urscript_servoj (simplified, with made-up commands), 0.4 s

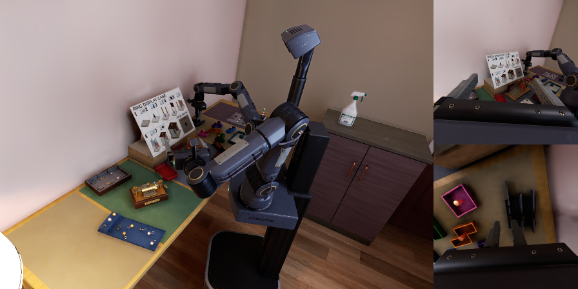R joints 62 55 41 46 -49 76 -83, 447 -657 936, 0 0 -100, 78 -62 0, 22. L joints 26 -2 -15 107 64 98 61, 369 266 1294, 41 -91 -7, -91 -41 0, 110. Torso joints 586. Base. Camera 235 993 1779, 3 -84 -54, -99 -9 10
right: servoj([1.0885, 0.9579, 0.7118, 0.8111, -0.8611, 1.3302, -1.4474])
right: rq_move(204)
left: servoj([0.4592, -0.0323, -0.2597, 1.8717, 1.1155, 1.7019, 1.0645])
left: rq_move(0)
set_torso([0.586])
set_base([0.000, 0.000, 0.0000])

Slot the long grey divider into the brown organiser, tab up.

right: servoj([1.0828, 0.9941, 0.7104, 0.7624, -0.8687, 1.3248, -1.5055])
